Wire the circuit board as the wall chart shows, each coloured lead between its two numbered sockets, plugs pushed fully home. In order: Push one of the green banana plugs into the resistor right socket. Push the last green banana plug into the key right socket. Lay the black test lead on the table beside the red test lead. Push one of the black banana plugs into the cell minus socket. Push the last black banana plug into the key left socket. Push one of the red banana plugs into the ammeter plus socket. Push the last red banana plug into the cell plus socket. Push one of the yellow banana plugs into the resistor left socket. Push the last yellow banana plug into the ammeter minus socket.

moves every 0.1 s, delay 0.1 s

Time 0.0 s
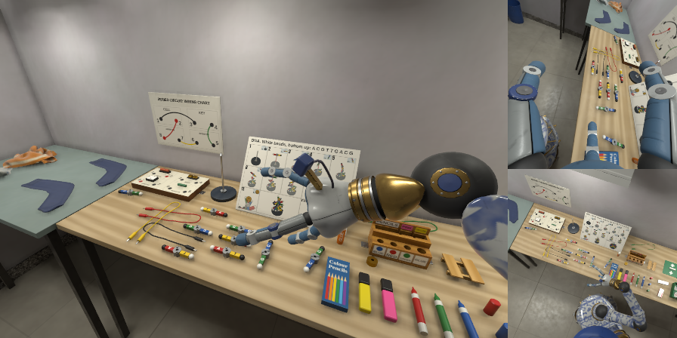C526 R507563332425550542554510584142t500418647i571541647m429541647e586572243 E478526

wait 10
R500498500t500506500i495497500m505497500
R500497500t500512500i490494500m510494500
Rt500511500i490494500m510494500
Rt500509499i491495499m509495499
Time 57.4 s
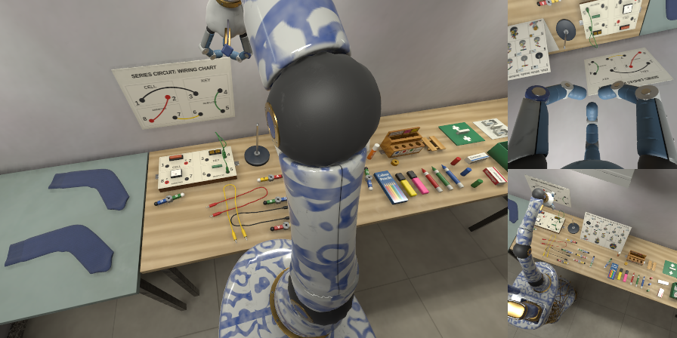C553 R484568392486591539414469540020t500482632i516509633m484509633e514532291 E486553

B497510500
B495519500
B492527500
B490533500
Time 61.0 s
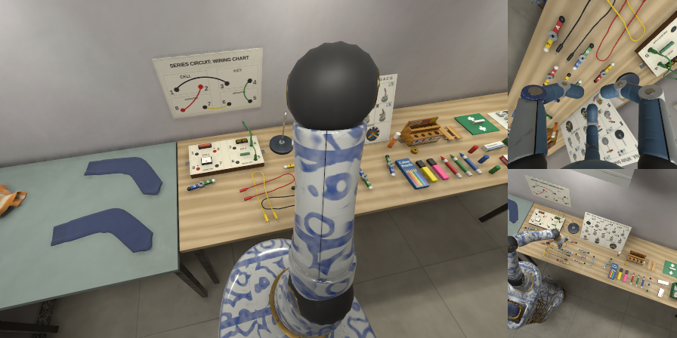C553 R549648376499599514465487593027t500478632i519511633m481511633e520536306 E486553

R527556494491510500500
R518554496494508499500
R509548498496506499500
R504538499498504500500
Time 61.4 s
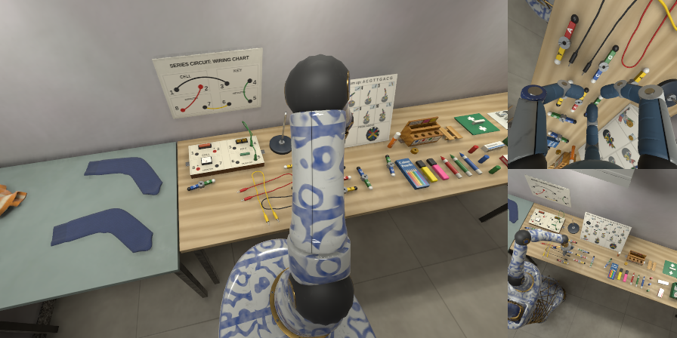C553 R560671374500600501478499598027t500478632i519511633m481511633e523550326 E486553

R501526500e502515514
R500513500
hold
hold
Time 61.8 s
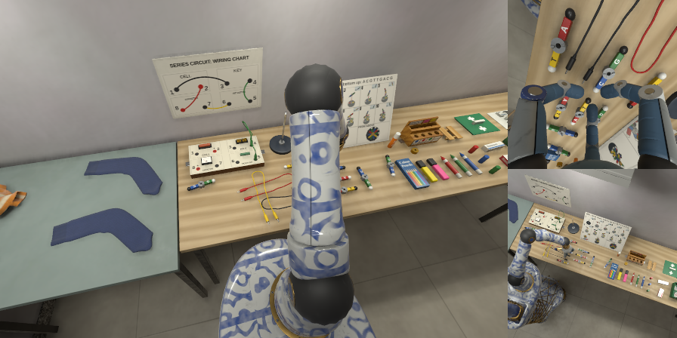C553 R560681374500600500480500598027t500478632i519511633m481511633e524557334 E486553

hold
hold
R501510498500501499500
R502522497
R502529498500502500500
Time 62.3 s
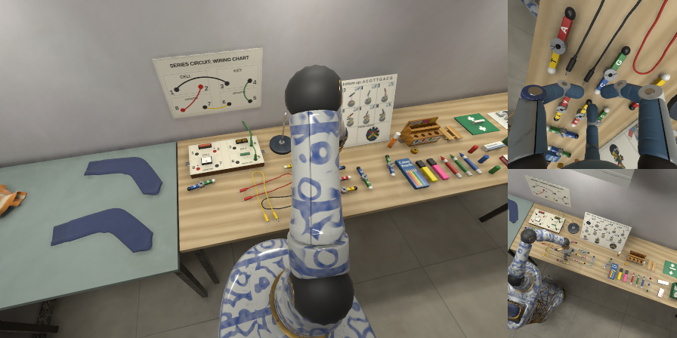C553 R561684373501600500481500598027t500478632i519511633m481511633e524558335 E486553

R502530498
R502528498
R501524499
R500518500
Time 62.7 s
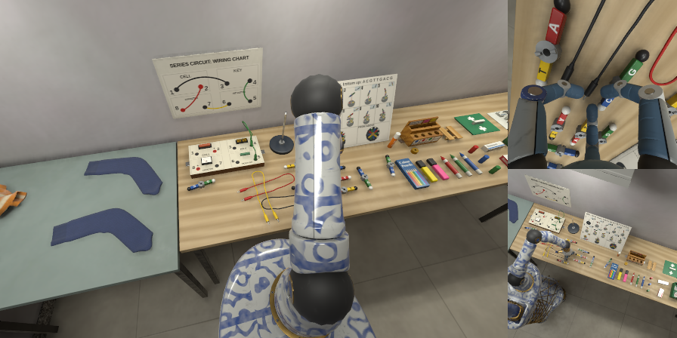C553 R561698372500600499482501598027t500478632i519511633m481511633e529567341 E486553

R500513500
R500507499
hold
R500504499501500500500t500498502
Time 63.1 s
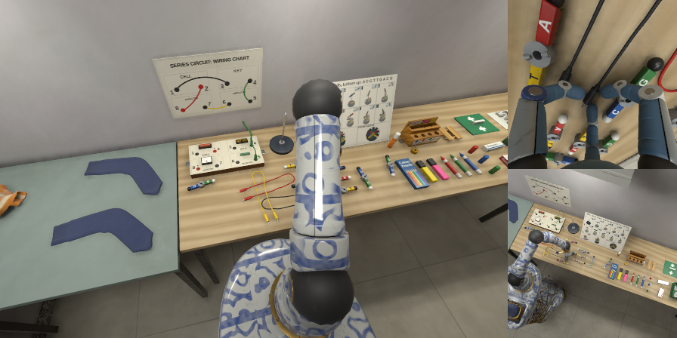C553 R562700373501600499483501598026t500480631i519511632m481511633e530569343 E486553

hold
Rt500497503
hold
R500502500t500496503
R500501500
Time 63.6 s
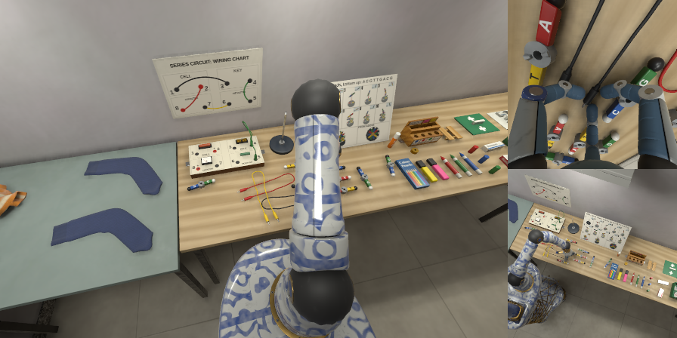C553 R561700373501600499483501598026t500480632i519511632m481511633e529569343 E486553

hold
R500501499t500497502
hold
hold
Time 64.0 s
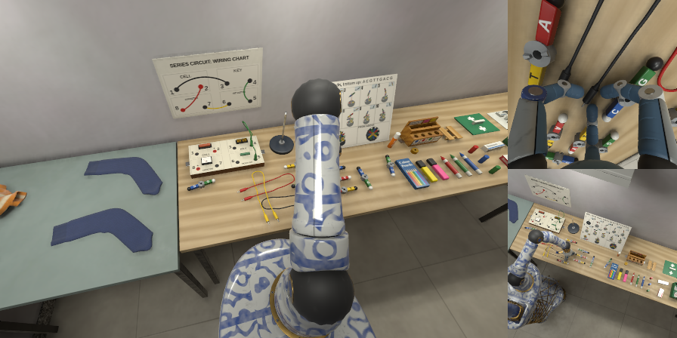C553 R561700373501600499483501598027t500478633i519511632m481511633e529569342 E486553

Rt500502500i498499500m502499499
Rt500507499i496498500m505498500
Ri496498500
Rt500505499i496498500m504498500
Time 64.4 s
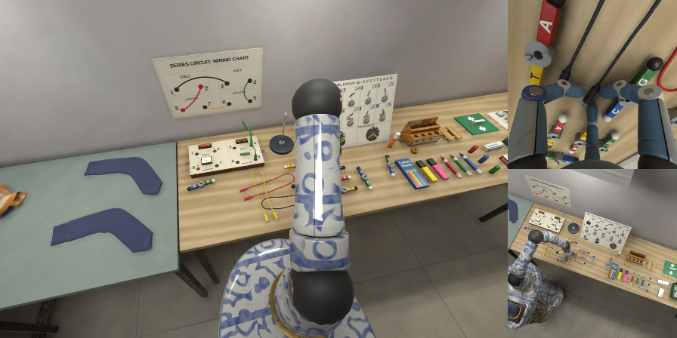C553 R561700373501600499483501598024t500479633i517510633m483510633e529569342 E486553

Rt500504500i496498500m504497500
Ri496498500m504497500
Rt500498501i500500499m504497500
Rt500498500i500500499m505497499
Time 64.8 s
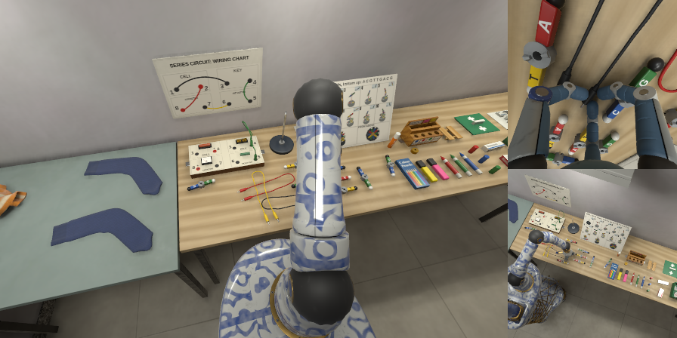C553 R561700372501600500483500598015t500485633i514508633m487508633e530569342 E486553

Rm503498499
Rt500503498i497498498m503498497
Rt500505497i494496497m504497496
Rt500505498
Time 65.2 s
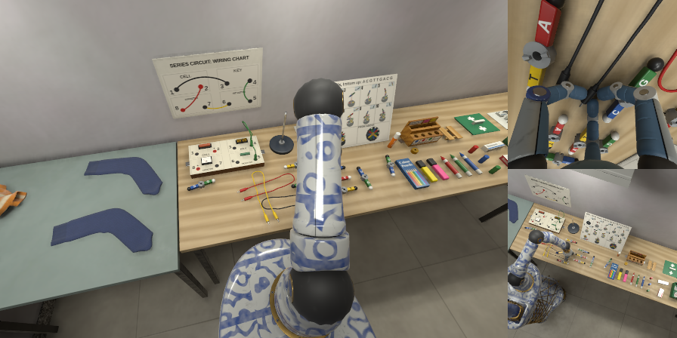C553 R561700372501600500483500598013t500483633i513508632m491506633e530569342 E486553

Ri497497498m502496497
Rm502497498
hold
hold
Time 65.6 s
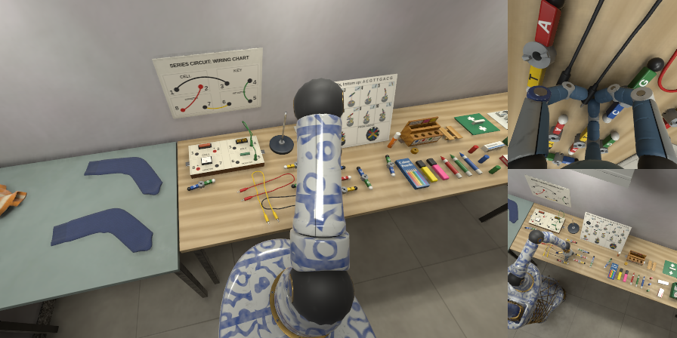C553 R561700372501600500483500598009t500484633i510507631m492507632e530569342 E486553

R500496500
R500493500
R500490500
R500487500
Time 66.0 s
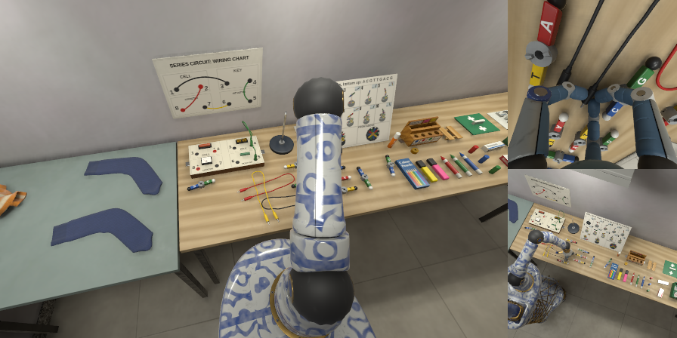C553 R561698372501600500483500598009t500484633i510507631m492507632e529567341 E486553

R500485500
R500484500
R500482500
R499482500e491490493
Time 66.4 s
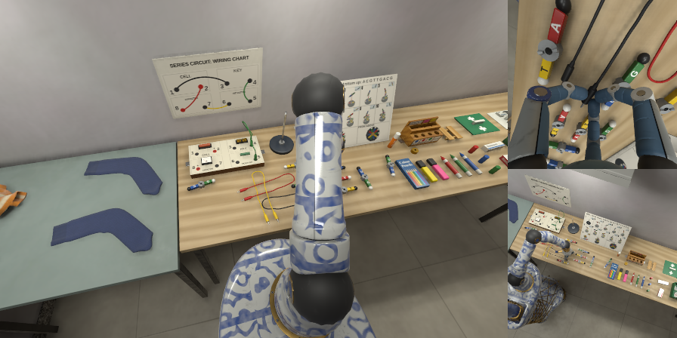C553 R561693373501600500483500598009t500484633i510507631m492507632e528563339 E486553

R500488500
hold
hold
hold
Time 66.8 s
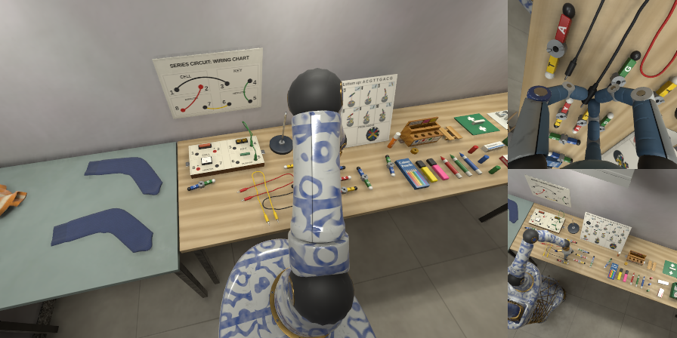C553 R561688372501600500483500598009t500484633i510507631m492507632e526561337 E486553

R500490500
R500480500
R500469498
R500461497501500500500
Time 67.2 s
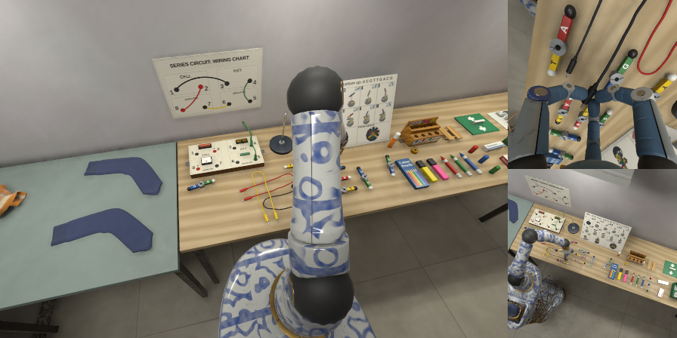C553 R561684372501600500483500598009t500484633i510507631m493507632e525558335 E486553

R500452495
R501446494502500500500
R501444493502500500500
R501442493502500500500e495474461
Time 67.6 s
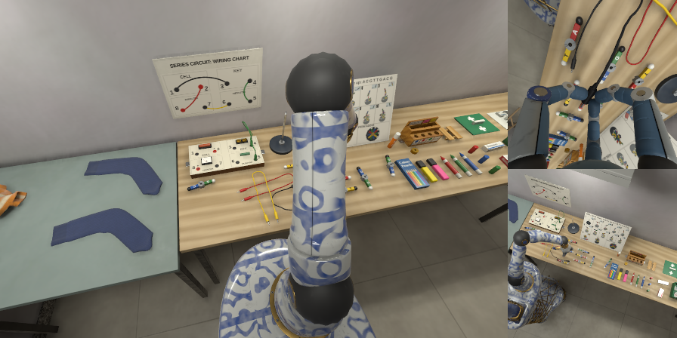C553 R561664371501600503483497598009t500484633i510507631m493507632e523546322 E486553

R501441493503500500500e498476459
R500440493503500500500t500505497i499498499m501496498
R501442493503500500500
R501442494503500500500
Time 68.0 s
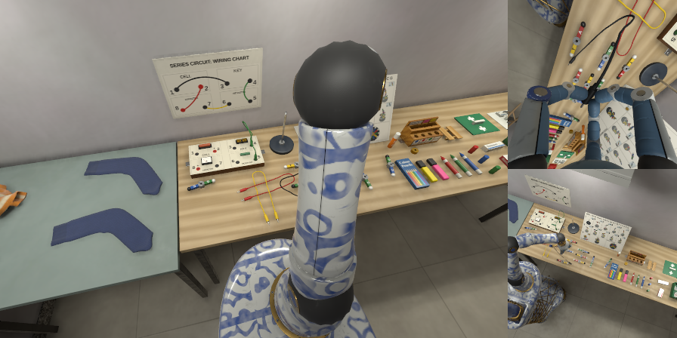C553 R561638367501600508483492598009t500484633i510507631m493507632e522535304 E486553

R500441495503500500500
R500441495503500500500
R501441496502500500500
R501441498501500500500
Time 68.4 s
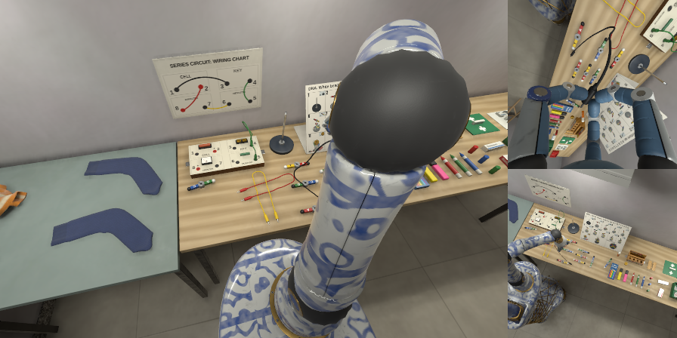C553 R562613365501599513483487598009t500484633i509507631m492507632e528529286 E486553

R500441499501500500500
R499446499
R499453500
R499460501t500503498
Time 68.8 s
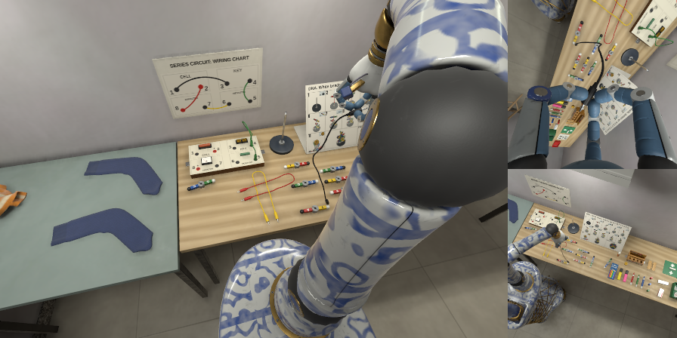C553 R562588364501599515483485597008t500485632i509506630m492507632e531528279 E486553

R499471501
R500479501
R500489501
hold
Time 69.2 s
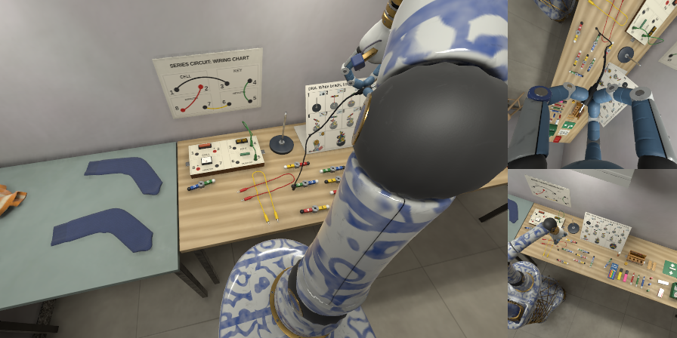C553 R562575364501599515483485597008t500485632i509505630m492507632e530528281 E486553

R500500500
hold
Rt500503499m503496497
R497500500499500501500
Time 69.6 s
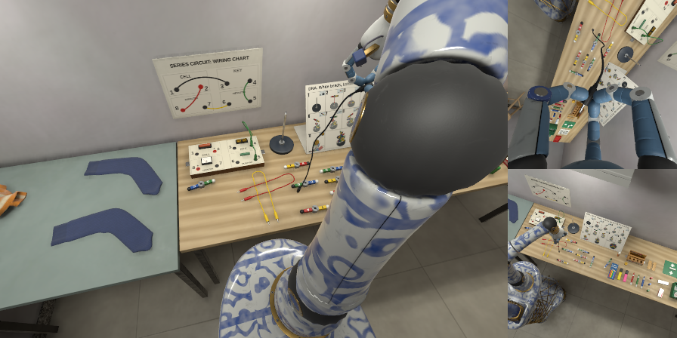C553 R562574364501599515483486597008t500485632i509505630m492507632e530529282 E486553

R493499499498499501500
R487499497496499501500
R481500495495499501500
R475500495494498501500
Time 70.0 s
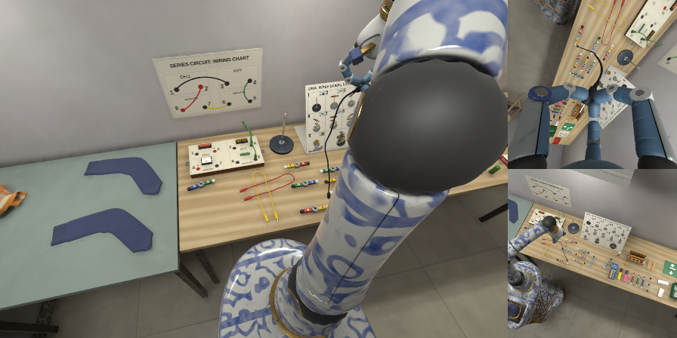C553 R559574363499599512482489598008t500485633i509505630m492508632e529529282 E486553

R470500494492498502500
R464500493491497501500
R459500491491496500500
R452499489492496500500
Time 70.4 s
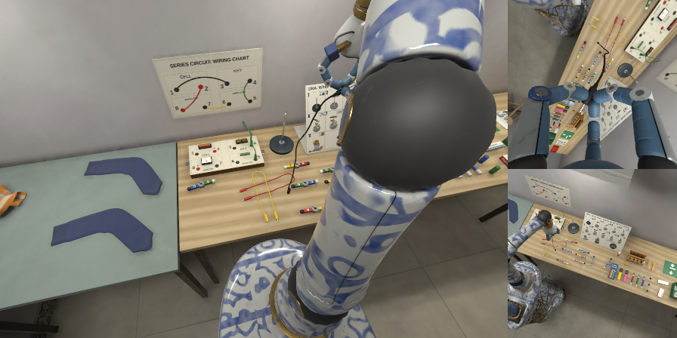C553 R546574360498600501479499598008t500485633i509505630m492508632e528529283 E486553

R448500488492495500500
R445500488493495500500
R444500488495495500500
R448500488497495501500
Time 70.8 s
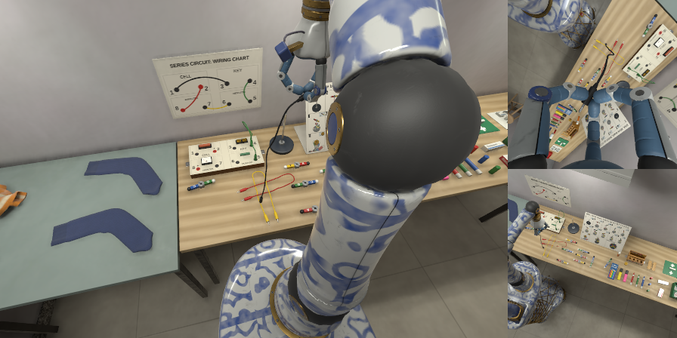C553 R524574355500599489472510596008t500485633i509505630m492508632e525529283 E486553

R453500488499495501500
R458508490500496502500
R463521491
R465536491501499502500
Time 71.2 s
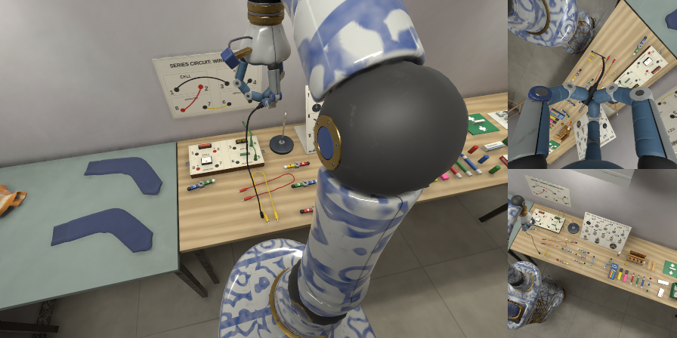C553 R503575351501599487466512593008t500485633i509505630m492508632e523529282 E486553

R465548490501498502500
R462551487501499502500
R457550485502500502500
R454547483
